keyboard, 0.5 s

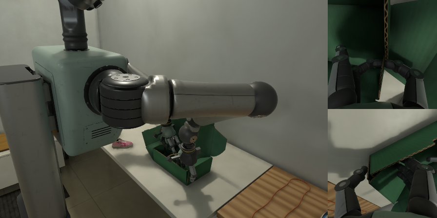R 124 643 822, 7 97 24, -36 -20 91, 69, tips 0 -44 145, 23 42 147, 0 42 147, -23 44 146. L 44 668 1044, 13 99 -8, -62 15 77, 0, tips 0 12 128, 23 -87 141, 0 -4 130, -23 -89 140. Base. Camera 702, 1 38 93, 100 -2 0

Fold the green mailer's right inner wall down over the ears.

R> d12 f7 w4 i5 q15 j7 x1 thumb 0 1 0 ring 0 -1 0
